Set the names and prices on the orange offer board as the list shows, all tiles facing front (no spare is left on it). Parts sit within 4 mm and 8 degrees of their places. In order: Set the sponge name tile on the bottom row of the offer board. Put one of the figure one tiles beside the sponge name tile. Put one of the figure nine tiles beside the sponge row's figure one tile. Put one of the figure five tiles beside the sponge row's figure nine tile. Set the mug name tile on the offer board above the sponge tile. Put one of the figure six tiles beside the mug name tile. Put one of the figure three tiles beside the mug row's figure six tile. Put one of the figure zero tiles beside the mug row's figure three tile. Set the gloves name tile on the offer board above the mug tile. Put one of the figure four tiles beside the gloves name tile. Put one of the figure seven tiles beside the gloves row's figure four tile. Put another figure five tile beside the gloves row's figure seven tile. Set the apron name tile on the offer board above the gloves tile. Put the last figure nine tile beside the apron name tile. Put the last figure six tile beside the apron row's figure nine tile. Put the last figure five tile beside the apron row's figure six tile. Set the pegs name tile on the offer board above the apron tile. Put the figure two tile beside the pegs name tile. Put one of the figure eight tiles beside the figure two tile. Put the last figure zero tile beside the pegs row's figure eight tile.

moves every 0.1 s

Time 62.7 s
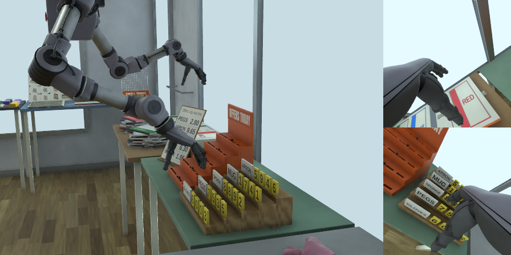C511 R492595586500600500597500525096t515488623i526605624m505606625r484606622l460602603e396513564 L501549820500600500403500475096t515512623i526395624m505394625r484394622l460398603e409525780

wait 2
Rr501490501l500498501
Rr504458494l505476507
Rr505436467l511447495
Rr504447447l512439468
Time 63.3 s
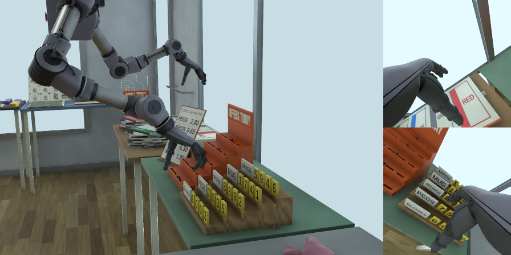C511 R492595586500600500597500526096t515488623i526605624m505606625r487565615l466577610e396513564 L501549820500600500403500475096t515512623i526395624m505394625r484394622l460398603e409525780

Rr501475456l508459453
Rr500495477l502487464
Rr500499493l499501484
Rr500500495l500501494
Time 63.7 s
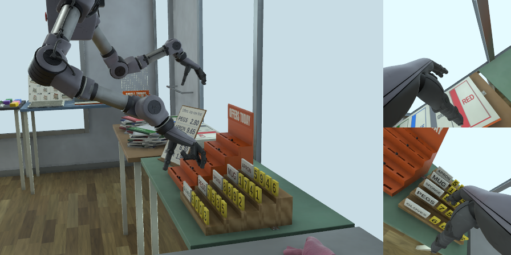C511 R492595586500600500597500526096t515488623i526605624m505606625r489539570l473537564e396513564 L501549820500600500403500474096t515512623i526395624m505394625r484394622l460398603e409525780

Rr500501496l500500496 B499499502
B495497509
B489494518
B484491528
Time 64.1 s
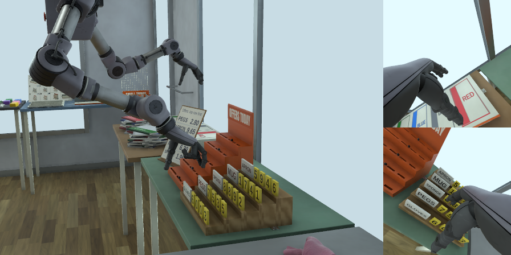C511 R493595587500600500596500528096t515488623i526605624m505606625r489540566l473537560e397513562 L496549821500600500404500472096t515512623i526395624m505394625r484394622l460398603e404525779

B479488536
B475485544
B471482552
B467479558
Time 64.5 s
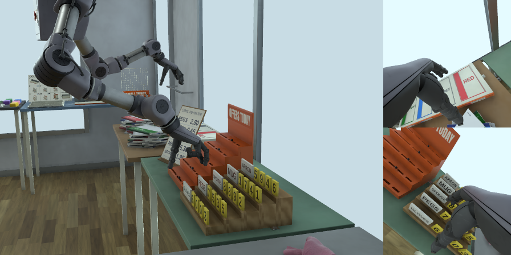C511 R495595593500600500591500541096t515488623i526605624m505606625r489540566l473537560e404513556 L467549825500600500409500459096t515512623i526395624m505394625r484394622l460398603e382525771

B464477564
B462476568
B459474573
B457473577
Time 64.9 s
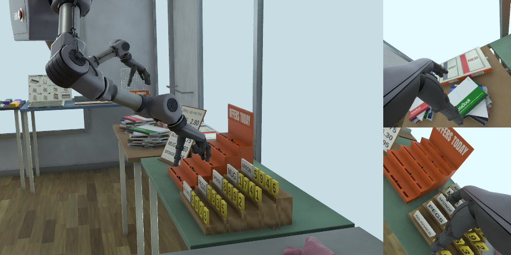C511 R498595601500600500583500556096t515488623i526605624m505606625r489540566l473537560e416513548 L428549825500600500417500444096t515512623i526395624m505394625r484394622l460398603e350525753

B456471580
B456471580
B456471580
B456472579
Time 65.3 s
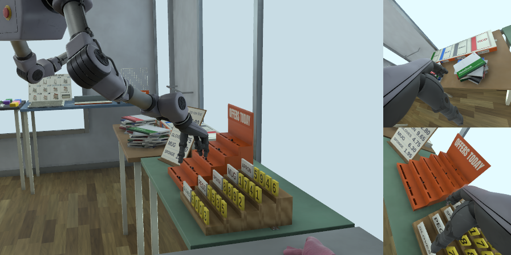C511 R499595614500600500564500577096t515488623i526605624m505606625r489540566l473537560e433513541 L370549810500600500436500423096t515512623i526395624m505394625r484394622l460398603e318525724

B458473576
B458473575
B460475570
B463477565
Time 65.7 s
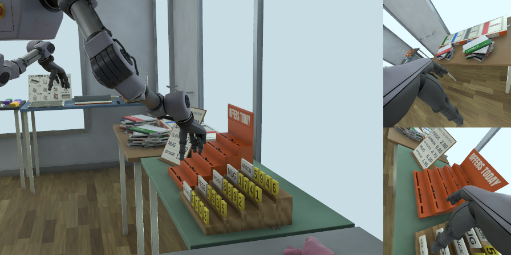C511 R496595625500600500545500589096t515488623i526605624m505606625r489540566l473537560e449513539 L327549787500600500455500411096t515512623i526395624m505394625r484394622l460398603e296525691

B468479558
B471482552
B476485544
B479488537
